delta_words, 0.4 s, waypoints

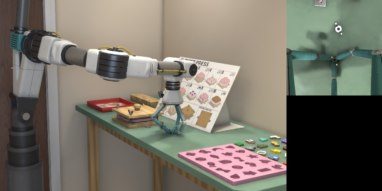R 119 538 1844, 0 100 0, 100 0 8, 13, tips 0 -13 167, 11 7 167, -11 6 168. Base. Camera 518, 0 19 98, 100 0 0

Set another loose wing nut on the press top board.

R right 1 down 1 close 13t500503499i496498499m504498499 B500500500
